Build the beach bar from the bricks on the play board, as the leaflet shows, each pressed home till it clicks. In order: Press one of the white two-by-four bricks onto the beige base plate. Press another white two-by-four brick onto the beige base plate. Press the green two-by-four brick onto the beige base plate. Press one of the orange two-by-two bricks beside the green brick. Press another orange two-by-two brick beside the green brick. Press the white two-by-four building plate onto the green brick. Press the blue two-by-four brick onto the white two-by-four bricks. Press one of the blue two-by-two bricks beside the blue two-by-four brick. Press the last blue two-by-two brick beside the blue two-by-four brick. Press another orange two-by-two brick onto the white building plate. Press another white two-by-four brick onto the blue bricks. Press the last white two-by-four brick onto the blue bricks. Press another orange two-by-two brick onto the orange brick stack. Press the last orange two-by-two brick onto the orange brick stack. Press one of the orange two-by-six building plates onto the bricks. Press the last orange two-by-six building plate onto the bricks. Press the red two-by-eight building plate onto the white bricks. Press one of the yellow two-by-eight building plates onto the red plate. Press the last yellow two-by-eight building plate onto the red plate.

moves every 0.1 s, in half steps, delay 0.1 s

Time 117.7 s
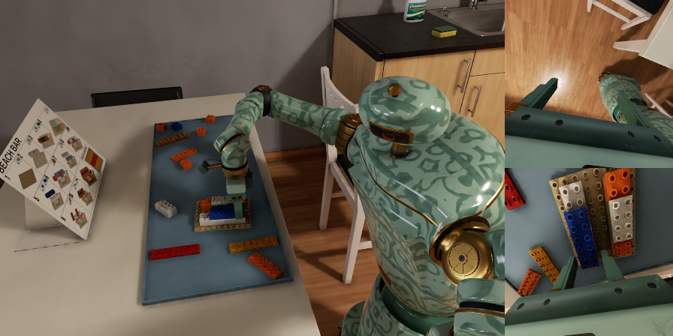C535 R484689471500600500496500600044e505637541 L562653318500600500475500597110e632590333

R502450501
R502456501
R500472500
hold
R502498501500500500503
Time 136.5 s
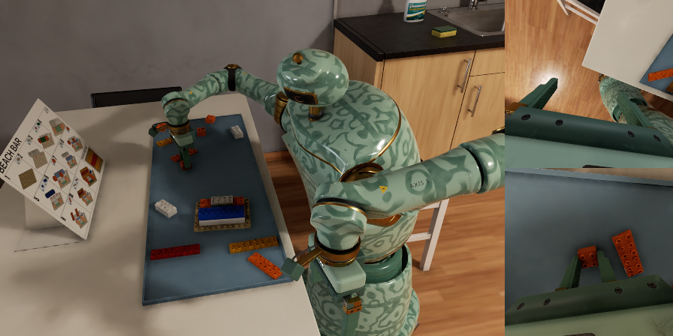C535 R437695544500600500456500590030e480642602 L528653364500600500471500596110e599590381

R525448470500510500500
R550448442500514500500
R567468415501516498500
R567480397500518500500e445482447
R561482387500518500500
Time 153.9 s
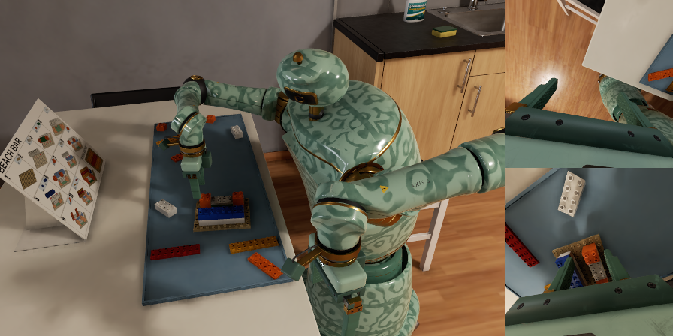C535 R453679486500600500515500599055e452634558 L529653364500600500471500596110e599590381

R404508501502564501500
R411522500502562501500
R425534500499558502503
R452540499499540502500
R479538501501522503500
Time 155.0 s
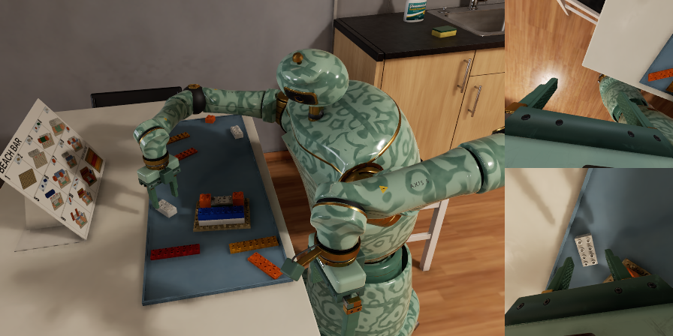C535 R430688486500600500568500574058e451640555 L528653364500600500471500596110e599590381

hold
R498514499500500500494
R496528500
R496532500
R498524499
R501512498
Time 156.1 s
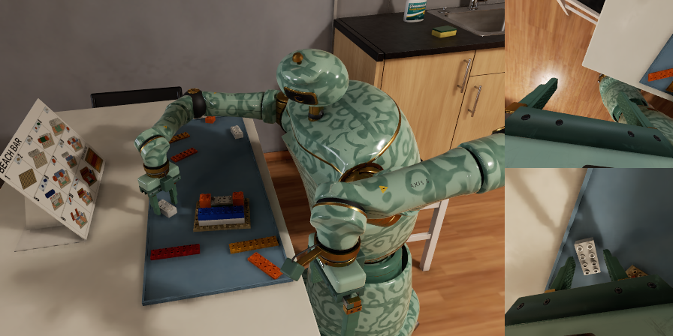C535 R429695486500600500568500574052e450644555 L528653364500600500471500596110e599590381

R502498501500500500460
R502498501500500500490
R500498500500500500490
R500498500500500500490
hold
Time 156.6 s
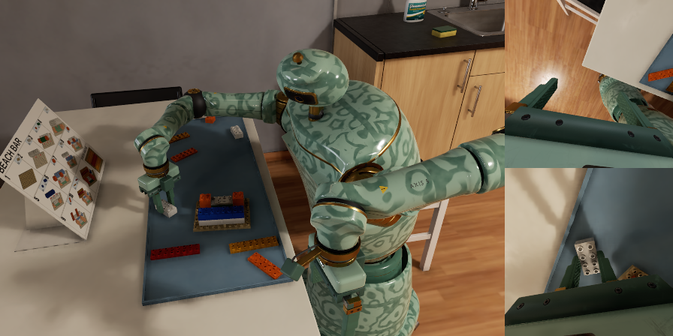C535 R429695486500600500568500574030e451644555 L528653364500600500471500596110e599590381

hold
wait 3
R507470499500492500500
R518440495500480500500
R546426487500468500500
R574430480500462500500
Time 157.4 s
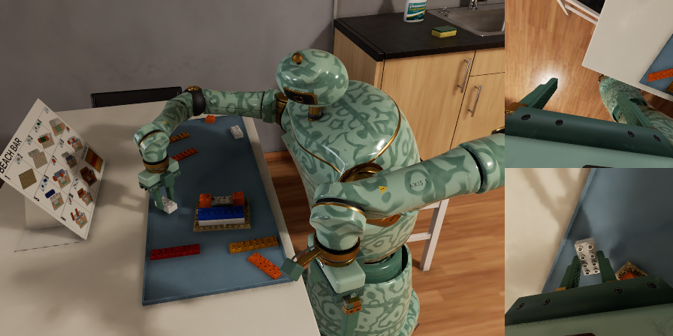C535 R431689486500600500563500578030e451640555 L528653364500600500471500596110e599590381

R597448473500460500500
R608466469500458500500
R614478466501458498500
R616480467501458498500
R610482468499460497500
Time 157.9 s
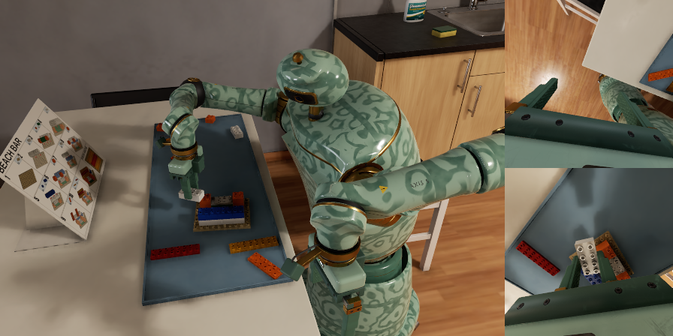C535 R454677478499600500531500595030e451632550 L528653364500600500471500596110e599590381

R605488470499462497500
R587504475501468498500
R566520483501474498500
R537530491499484497500
R513528495498492499500
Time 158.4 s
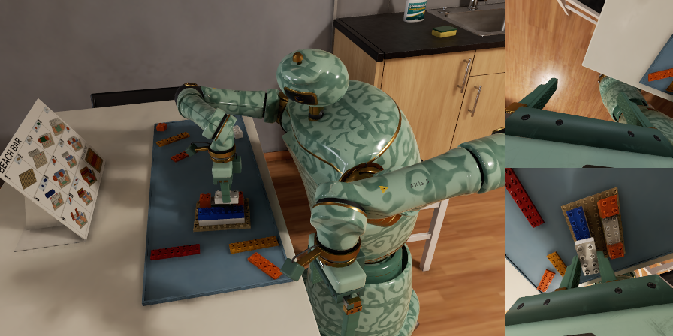C535 R478676471500600501501499600030e450632537 L528653364500600500471500596110e599590381

R503518499
hold
hold
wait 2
R502500501
R503504499
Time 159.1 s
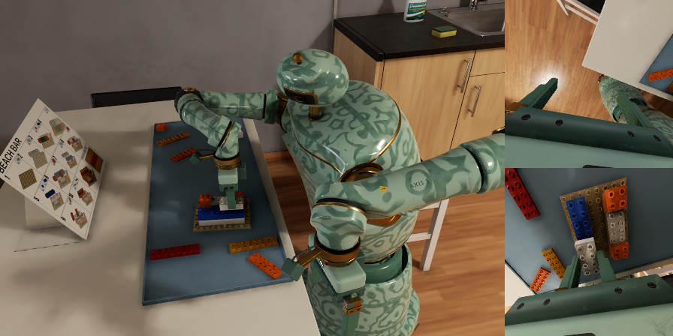C535 R480681471500600500497500600030e450634536 L528653364500600500471500596110e599590381

R503508499
R500510500
R500512500
R502512501
R502498501
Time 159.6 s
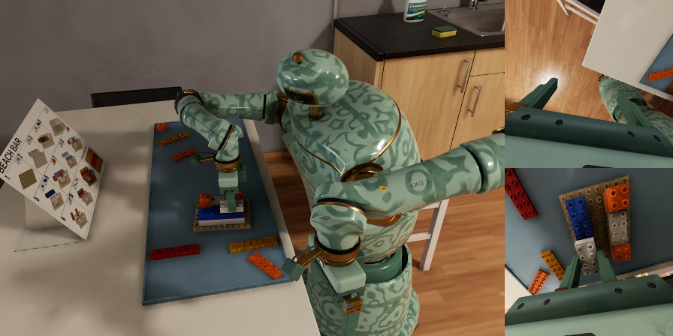C535 R480683470500600500497500600030e450636536 L528653364500600500471500596110e599590381

hold
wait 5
R502500501
R502502501
R501502503
R501500503
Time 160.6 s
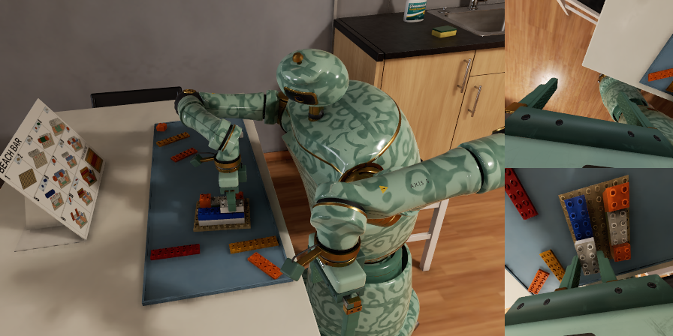C535 R480683471500600500497500600030e450636536 L528653364500600500471500596110e599590381

R503500504
R504500500
R501500498
R496500498
R496504500
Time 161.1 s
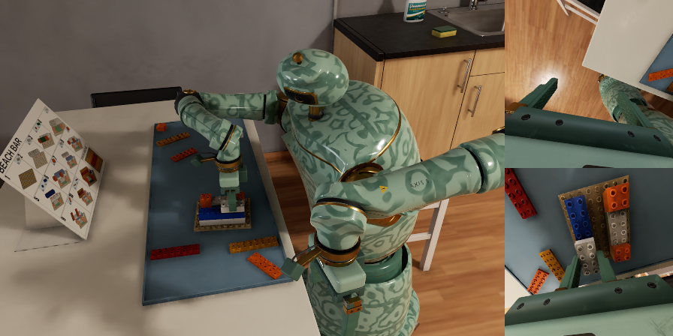C535 R480683471500600500497500600030e449636536 L528653364500600500471500596110e599590381

R499508502
R502512501
R502516501
R502520501
R502526501
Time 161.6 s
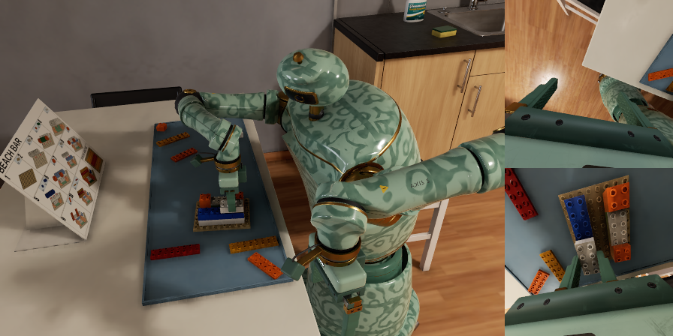C535 R480683471500600500497500600030e450636536 L529653364500600500471500596110e599590381

R502528501
R500500500500500500500
hold
hold
hold
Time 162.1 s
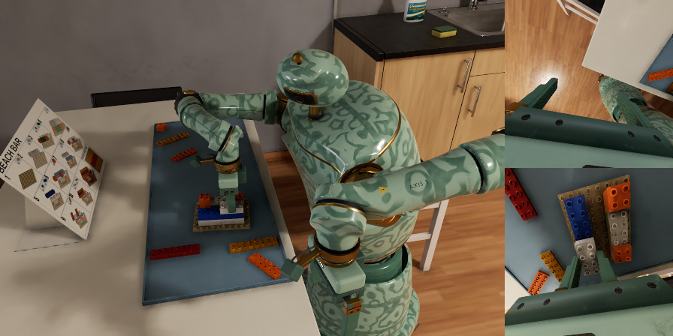C535 R479684470500600500497500600030e449636536 L528653364500600500471500596110e599590381

hold
hold
R502500501500500500514
hold
hold
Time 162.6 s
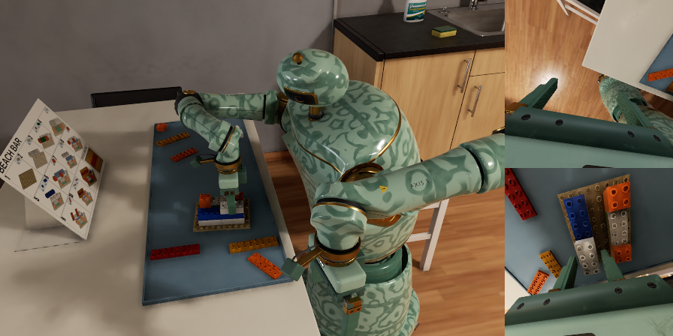C535 R480684470500600500497500600044e449636536 L528653364500600500471500596110e599590381

R502498501
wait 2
R499490502500502500500
R497460505500504500500
R491438518500510500503
R473450556500518500500
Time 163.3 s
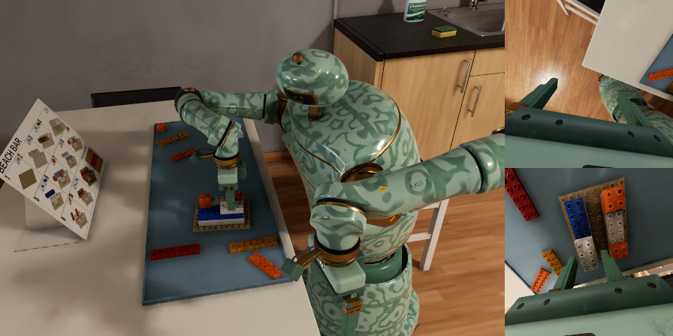C535 R479679471500600500499500600044e450634536 L528653364500600500471500596110e599590381

R452478590501526498503
R436498607501530498500
R429506606502532501500
R432508609502532501500
R439508615502532501505
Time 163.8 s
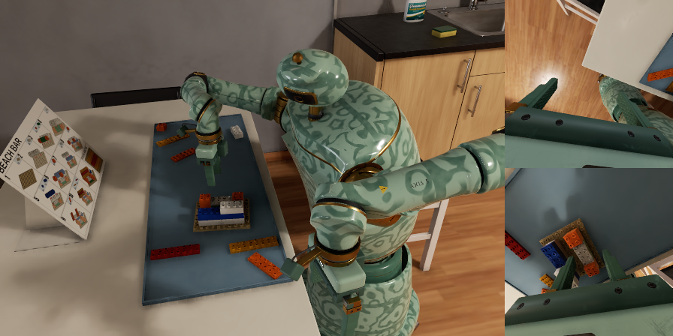C535 R465675495500600499524501597050e453632562 L528653364500600500471500596110e599590381

R446506618502532501500
R453506622502532501500
R465506625502532501500
R474506629502532501500
R487504629502532501500
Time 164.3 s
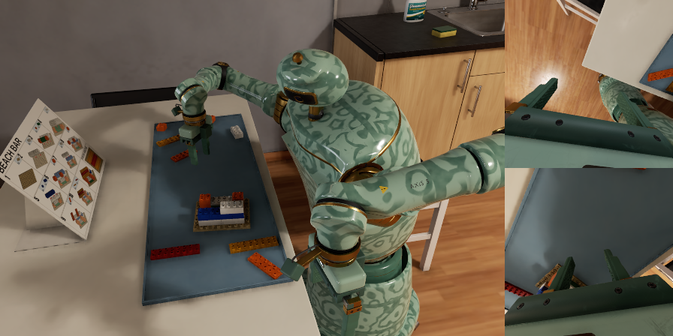C535 R453676526500600499551501586055e470636592 L528653364500600500471500596110e599590381

R499506628503532499503
R510506629503532499500
R516504629502532501500
R525504629502530501500
R535506627503532499500
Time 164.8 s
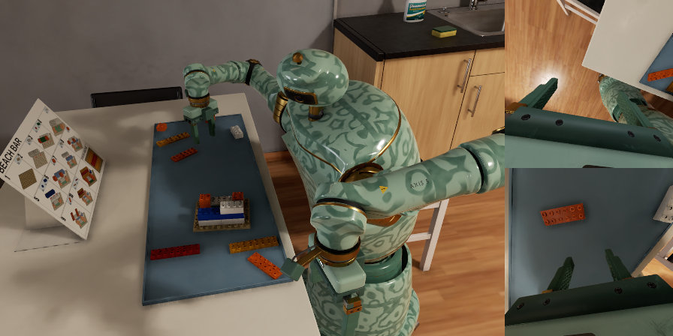C535 R455678559500600499573501569058e497642611 L528653364500600500471500596110e599590381

R546506622503532499500e615530528
R558506614503532499500e620524517
R572508605503530499500e623514508
R578512592503530499500e623504497
R572522572503526499500e609504490
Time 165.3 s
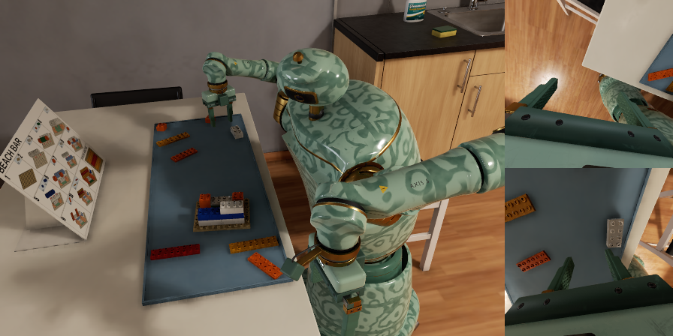C535 R469679588500600499589501546058e528648618 L528653364500600500471500596110e599590381

R559534548503522499500
R533540524503514499500
R514536509
R501522503500502500500
R499506502500502500500
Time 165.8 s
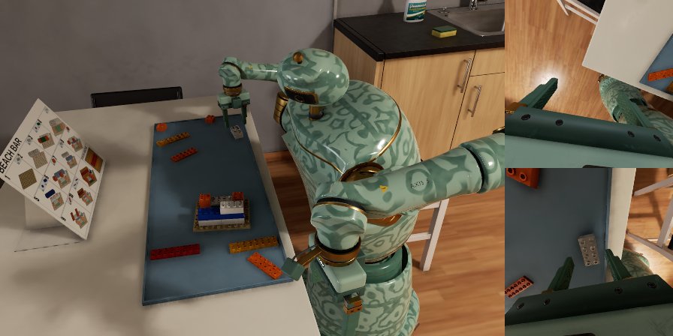C535 R479688597500600500594500534058e547651615 L528653364500600500471500596110e599590381

hold
hold
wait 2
Re504482500
R502500501e507462499
Re512452499
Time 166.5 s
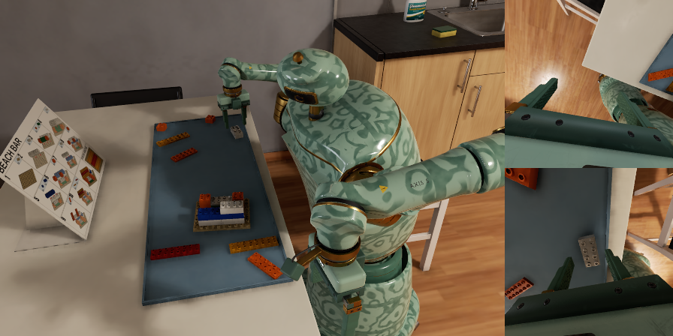C535 R479688597500600500594500533058e547650615 L528653364500600500471500596110e599590381

Re508452497
Re509446495
Re505450494
hold
hold
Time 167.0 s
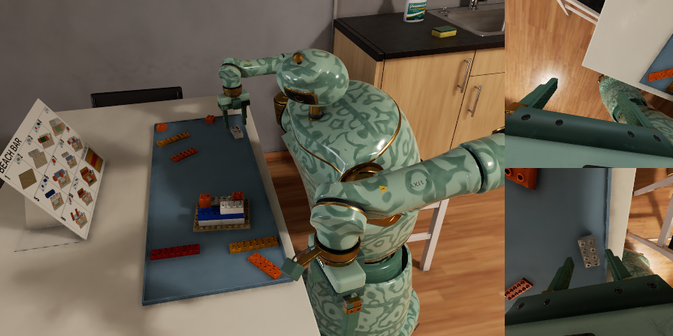C535 R479688597500600500594500533058e549637614 L528653364500600500471500596110e599590381

hold
R503514499500502500494
R505530498
R505532498500502500500
R504524500
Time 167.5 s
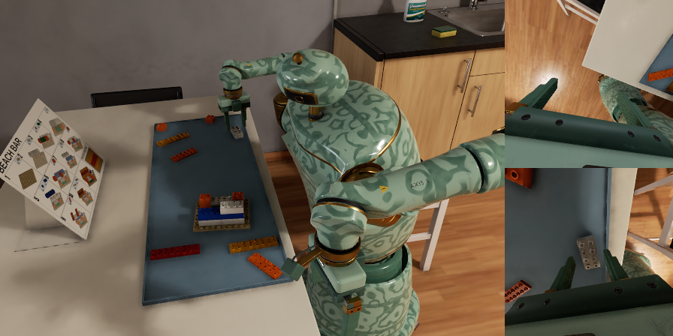C535 R480691597500600500595500532052e550637614 L528653364500600500471500596110e599590381

R502512501
hold
hold
R500498500500500500460
R500500500500500500460
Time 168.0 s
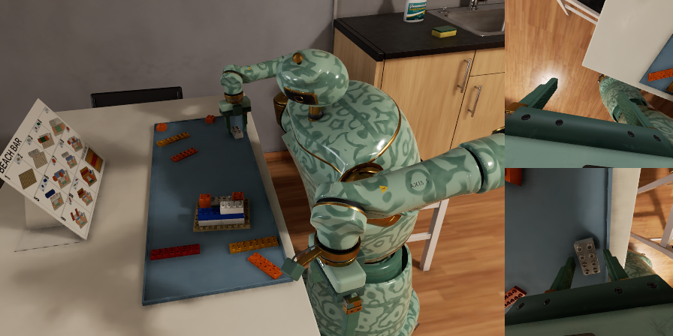C535 R480695597500600500595500531052e550637614 L528653364500600500471500596110e599590381

R500500500500500500460
R501500498500500500490
R501500498500500500490
R502500501500500500490
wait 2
R500500500
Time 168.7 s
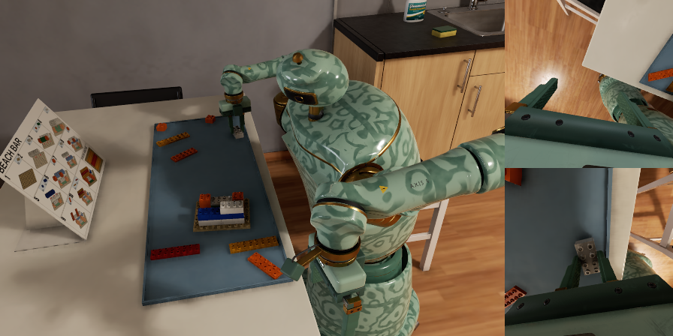C535 R480695597500600500595500531030e550637614 L528653364500600500471500596110e599590381

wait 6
R487470489500492500500
R467444476500484500500
R440446449500476500500
R417466423500468500500e376506518
R415480400500464500500e355518511
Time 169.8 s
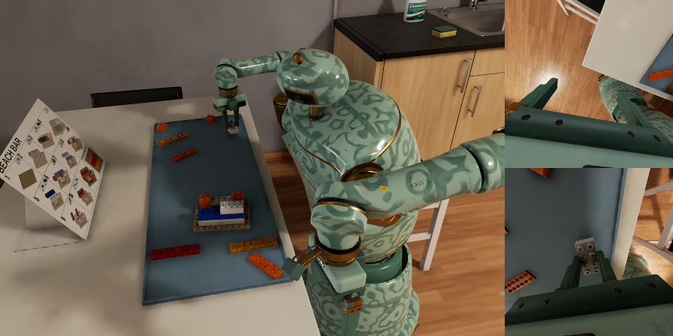C535 R474686592500600500591500541030e541635616 L529653364500600500471500596110e599590381

R425484387500464500500e353522496
R443486378499466502500e358524481
R455486372497466501500
R467486369497466501500
R478486365498466499500
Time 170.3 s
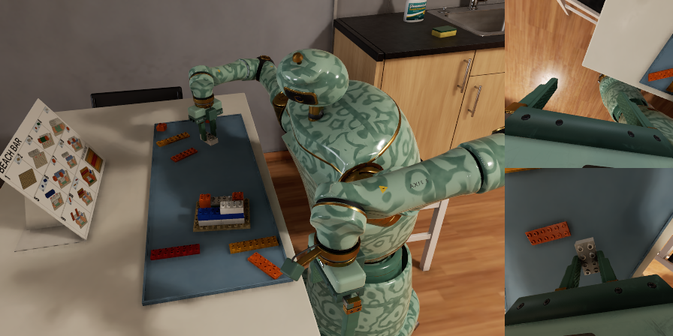C535 R456682566500600501576499565030e504641614 L528653364500600500471500596110e599590381

R488486363500464500500e370522425
R498486364499464502500
R511484366497466501500
R523486367498466499500
R532486369498466499500
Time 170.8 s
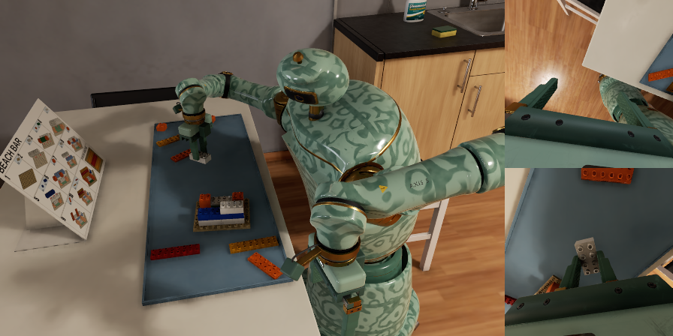C535 R453678527500600501550500587030e471646593 L528653364500600500471500596110e599590381

R540484370498466499500
R543482372498464499500
R541480373498464499500
R526480371498466499500
R510486372498468499500
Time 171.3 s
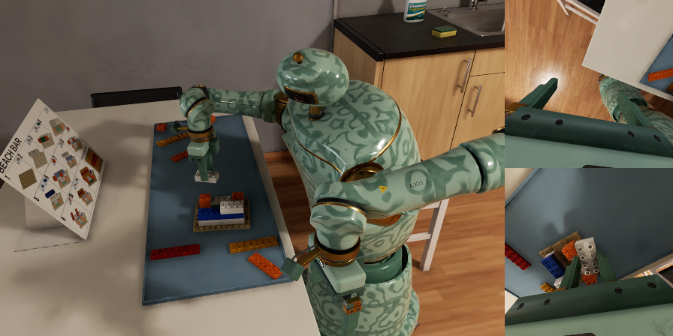C535 R462674493500600501520499598030e452643560 L528653364500600500471500596110e599590381

R497510394496470500500
R493532426496476500500
R494542462
R497540488497496501500e499534493
R497524501
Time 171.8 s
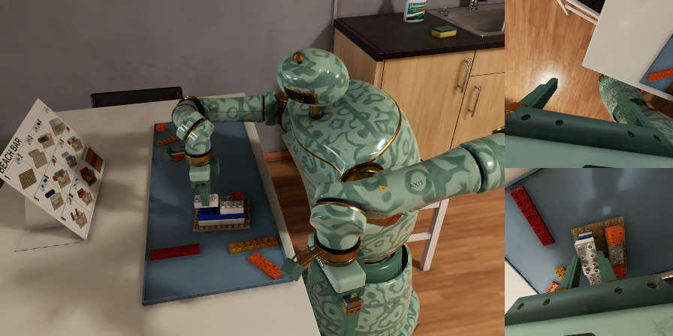C535 R462678470500600501498499600030e449643538 L528653364500600500471500596110e599590381

hold
R499500502500500500500
hold
hold
hold
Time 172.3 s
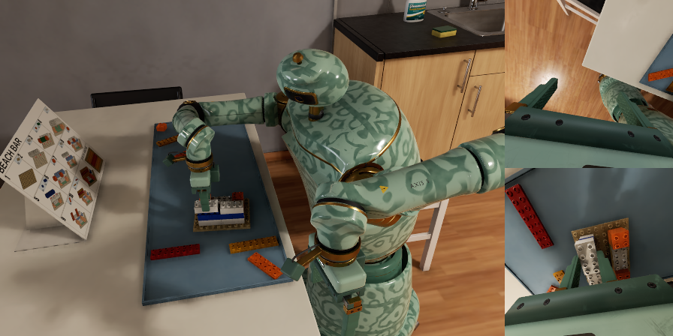C535 R462681470500600500498500600030e449646538 L528653364500600500471500596110e599590381

hold
R504500500
R508502502
R508504502
R505508503
R502510501
R500510500
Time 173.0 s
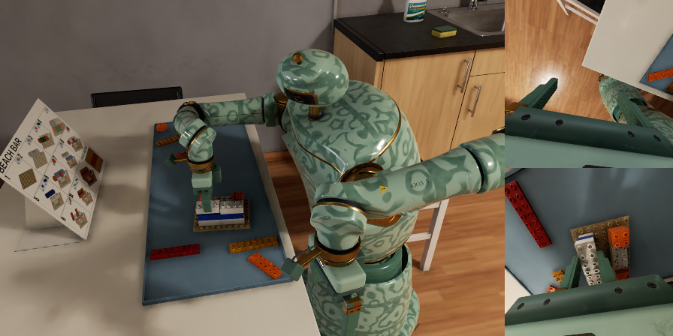C535 R463682470500600500498500600030e449647538 L528653364500600500471500596110e599590381

R500498500
hold
hold
hold
hold
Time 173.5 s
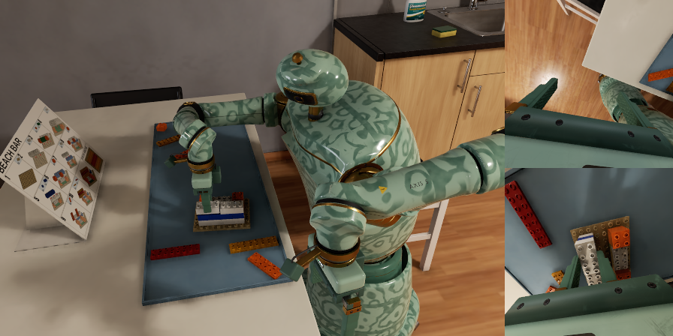C535 R463682470500600500498500600030e449647538 L528653364500600500471500596110e599590381

hold
R502500501
R504500502500502500500
R504502502
R504502500
hold
R502500496
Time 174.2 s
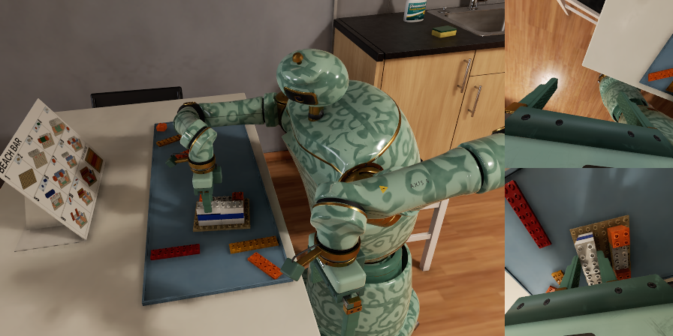C535 R464682470500600500498500600030e449647538 L528653364500600500471500596110e599590381

R499500497
R498500504
R499502506
R501506503
R503512499
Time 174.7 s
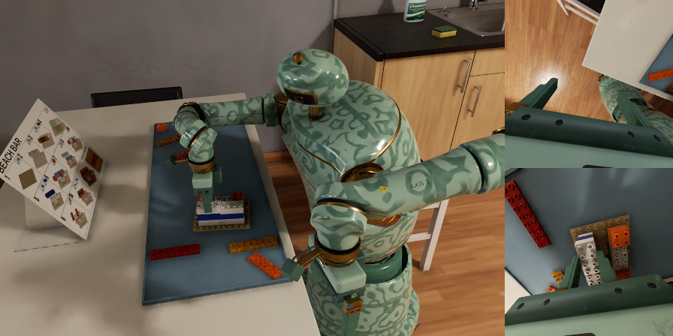C535 R463682470500600500498500600030e449647539 L528653364500600500471500596110e599590381

R503516499
R503520499
R502524501
R502526501
R502528501
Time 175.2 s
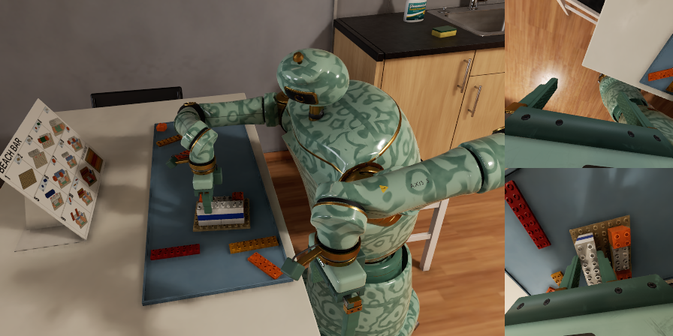C535 R463683470499600500499500600030e449648538 L528653364500600500471500596110e599590381

R500500500500500500500
hold
hold
hold
hold
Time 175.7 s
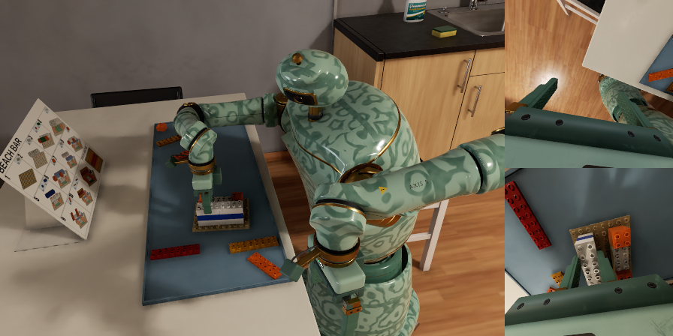C535 R463683470499600500498500600030e449648538 L528653364500600500471500596110e599590381

hold
R502500501501500498514
hold
hold
hold
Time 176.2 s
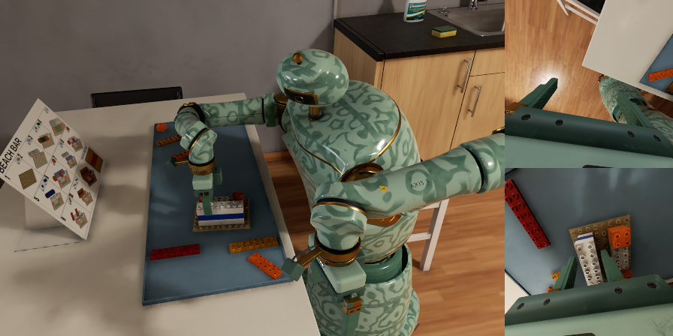C535 R463683470500600500498500600044e449648538 L528653364500600500471500596110e599590381

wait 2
R502492501
R500466509
R498442523500502500503
R494450564500504500500
R490474604500506500500
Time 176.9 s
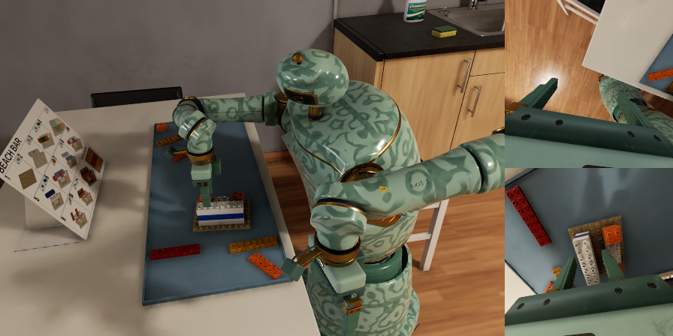C535 R463676473500600500499500600047e449643540 L528653364500600500471500596110e599590381

R482494626500508500500
R476502628500508500504
R469506625503508499500
R467506626503508499503
R467506629503508499500
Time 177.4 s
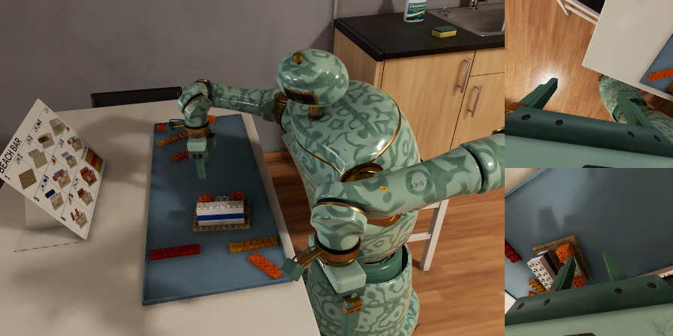C535 R457675505500600500506500600054e456642571 L528653364500600500471500596110e599590381

R474504629500506500500
R479504627502506501500
R485504630502508501504
R491506631502508501500
R498506630502508501500
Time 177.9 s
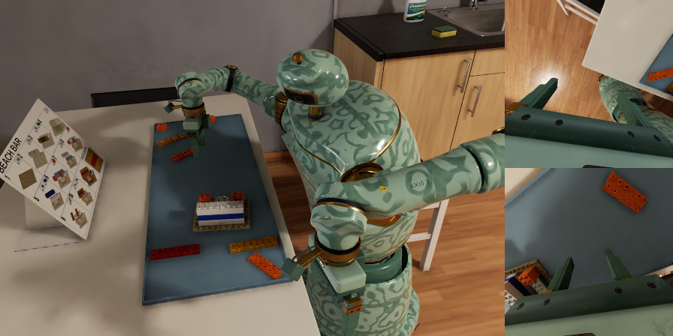C535 R452676535500600499512501599058e477642600 L528653364500600500471500596110e599590381

R506506631503508499500
R511506630503506499500
R513506630502506501500
R513506630502508501500
R508506632502508501500
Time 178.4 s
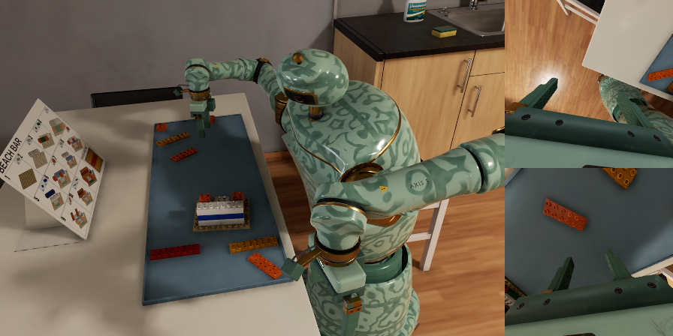C535 R454678572500600499519501598058e506642615 L528653364500600500471500596110e599590381

R502504631503508499500
R497504632503508499500
R493506630502508501500e532492502
R491508631502506501500e521498501
R489510625502506501500e506500501
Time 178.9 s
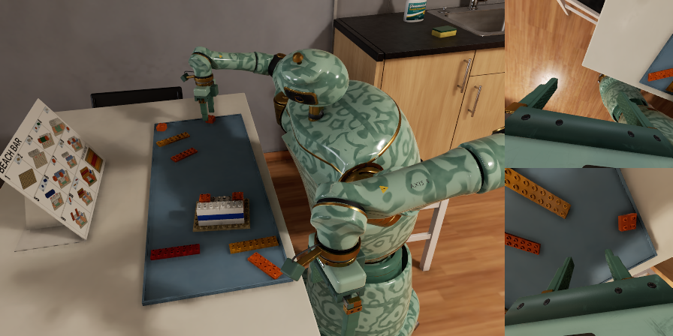C535 R454679602500600499525500597058e523640617 L528653364500600500471500596110e599590381

R491520607502506501500
R493532583502506501500
R498538550
R499536521
R499524506
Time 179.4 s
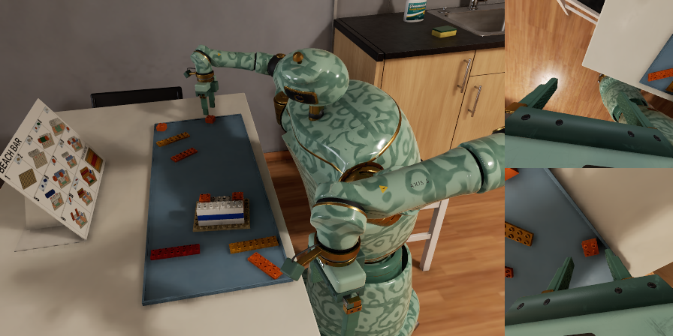C535 R452686626500600499530501596058e523640618 L528653364500600500471500596110e599590381

hold
hold
hold
hold
R501516503500500500494
R502530505500498500500
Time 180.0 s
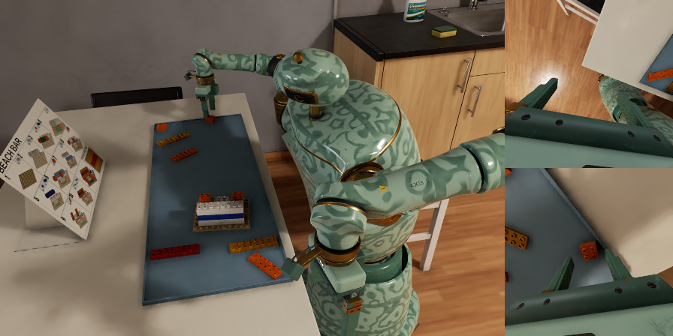C535 R452688626500600500530500596054e524640618 L528653364500600500471500596110e599590381

R500532504
R502524501500498500500
R501514498
hold
R500500500
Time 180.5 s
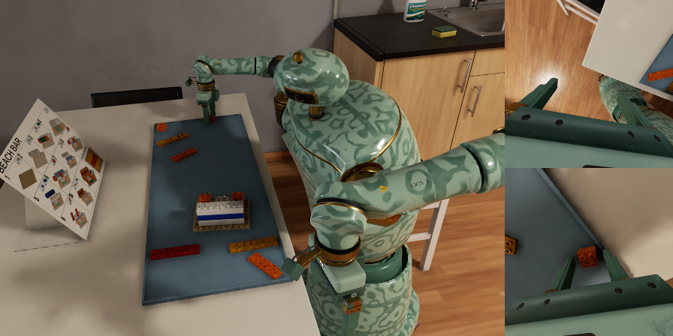C535 R452695627500600500528500596052e524641618 L528653364500600500471500596110e599590381

R502498501500500500460
R502498501500500500460
R500498500500500500462
hold
hold
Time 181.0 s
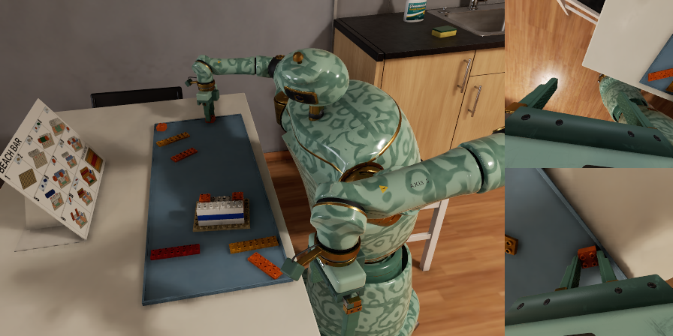C535 R452695627500600500528500596030e524641618 L528653364500600500471500596110e599590381

hold
R505468485
R511440463500496500500e509494500
R518444425500494500500e515500501
R524466390500494500500
R531482371498492499500
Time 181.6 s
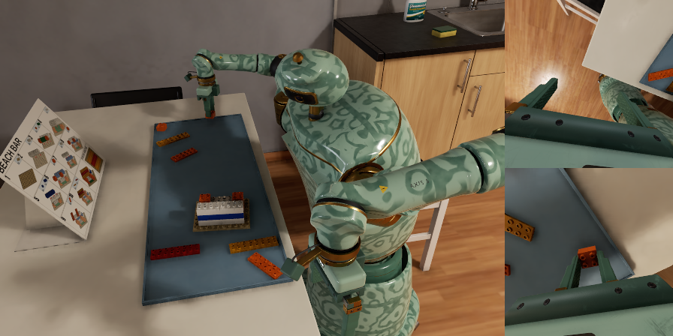C535 R454686619500600500526500597030e526641618 L528653364500600500471500596110e599590381

R531486364499492497500
R522486362499492497500e473508500
R508486362498492499500e442514497
R489486364498492499500
R475486366498492499500
